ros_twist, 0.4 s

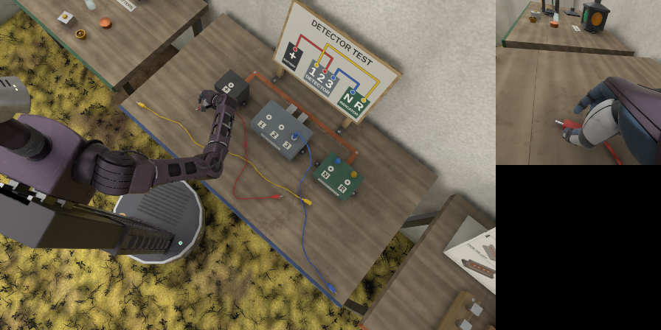R 495 -141 35, -29 38 -88, 79 62 1, 14, tips 13 21 104, 13 58 106, 5 36 62, -8 34 55, -18 33 50. Base. Camera 24 -537 1204, 25 10 -96, 38 -92 1

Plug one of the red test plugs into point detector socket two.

twist: {linear: {x: 0.005, y: 0.000, z: -0.050}, angular: {x: 0.00, y: -0.01, z: 0.04}}
gripper: {position: 0.003}
thumb: {thumb_x: 0.000, thumb_y: 0.009, thumb_z: 0.000}
index: {index_x: 0.000, index_y: -0.011, index_z: 0.000}
middle: {middle_x: 0.000, middle_y: 0.000, middle_z: 0.000}
ring: {ring_x: 0.000, ring_y: 0.000, ring_z: 0.000}
little: {little_x: 0.000, little_y: 0.000, little_z: 0.000}
cmd_vel: {linear: {x: 0.000, y: 0.000}, angular: {z: 0.000}}
